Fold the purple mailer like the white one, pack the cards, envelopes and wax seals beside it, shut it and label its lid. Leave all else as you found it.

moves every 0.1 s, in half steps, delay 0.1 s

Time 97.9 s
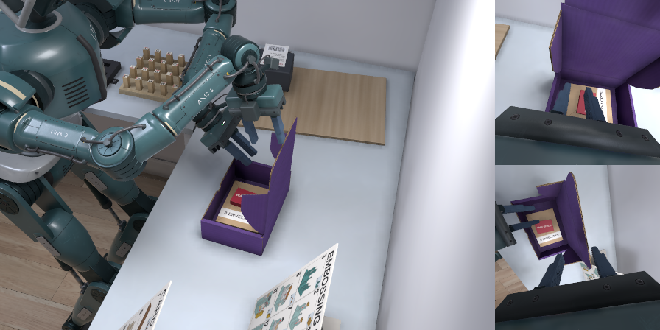C545 R513718487529595490590469469052e440696454 L504757513573562472464500407027e481706600

R545496602 L529466543492494480500
R541498591 L514486519496498489500
R528500559
R513498525
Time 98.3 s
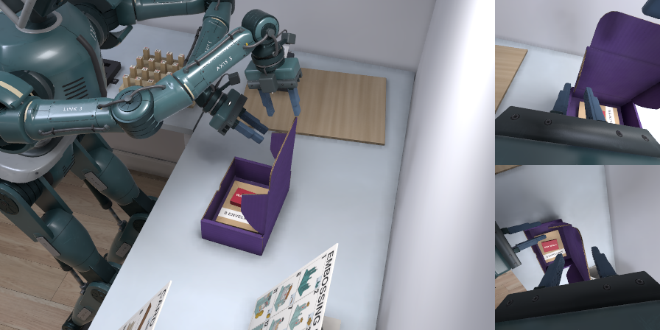C545 R522717508529595490590470469052e445690478 L510749522582549471467500406027e480704610

R505500505
hold
hold
hold
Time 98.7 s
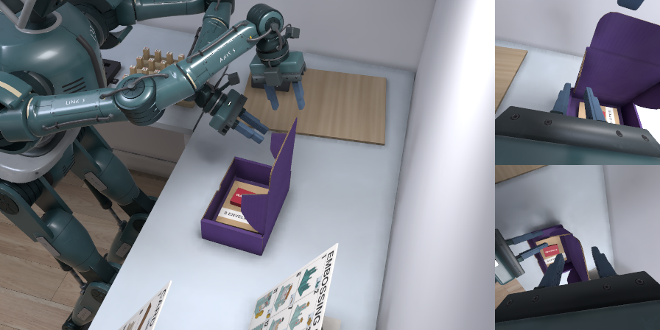C545 R524716511529595490590469469052e446689484 L510749522582549471467500406027e480704610

L527516490e502504492
L552534479e504510480
L568544472e504518474
L561540472e503522476
